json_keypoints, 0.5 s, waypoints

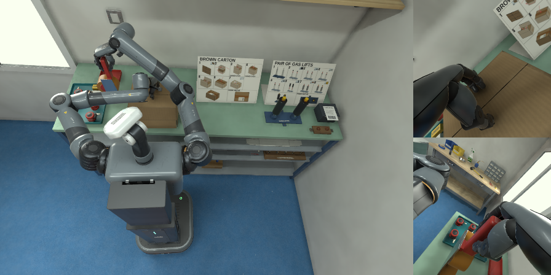R 539 225 1228, -6 11 -99, 8 99 11, 16, tips 18 28 123, 25 60 125, 6 61 125, -13 51 119. L 542 14 1049, 1 0 -100, -98 18 0, 58, tips 16 -10 123, 27 -83 124, 6 -86 124, -16 -86 121. Base. Camera -324 -156 2044, 49 -10 -86, -6 -100 8
{"right": {"points": [546.0, 211.3, 1346.9, 537.0, 207.2, 1226.0, 540.0, 242.7, 1229.9], "thumb": [17.7, 28.2, 123.5], "index": [24.6, 59.9, 125.3], "middle": [5.6, 61.2, 124.9], "ring": [-12.9, 50.9, 119.2]}, "left": {"points": [541.1, 13.9, 1169.1, 503.4, 21.2, 1048.9, 580.0, 7.0, 1049.2], "thumb": [15.7, -9.8, 123.0], "index": [26.8, -82.6, 124.4], "middle": [5.6, -85.9, 124.0], "ring": [-16.1, -86.2, 120.8]}, "base": [0.0, 0.0, 0.000]}

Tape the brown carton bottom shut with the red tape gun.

{"right": {"points": [551.2, 195.1, 1346.4, 539.1, 189.4, 1226.7, 540.7, 210.5, 1227.4], "thumb": [21.4, 60.3, 111.4], "index": [22.6, 34.9, 114.3], "middle": [5.6, 50.2, 119.9], "ring": [-13.0, 49.9, 119.2]}, "left": {"points": [542.0, 13.9, 1157.9, 502.2, 22.2, 1037.9, 582.1, 7.8, 1037.9], "thumb": [16.6, -8.0, 123.4], "index": [26.9, -85.5, 124.7], "middle": [5.6, -86.4, 124.2], "ring": [-16.4, -85.8, 120.8]}}
